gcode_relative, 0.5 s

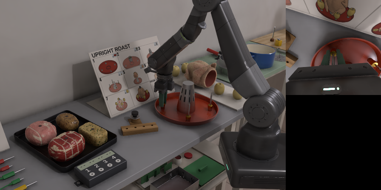R 400 -328 35, 0 1 -100, -43 -90 -1, 21. Camera 485 1053 763, 0 -89 -45, -100 -2 2

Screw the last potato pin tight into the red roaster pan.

G91 G1 X0.7 Y0.7 Z0.1 A-0.1 B0.2 C-0.2 S36.6
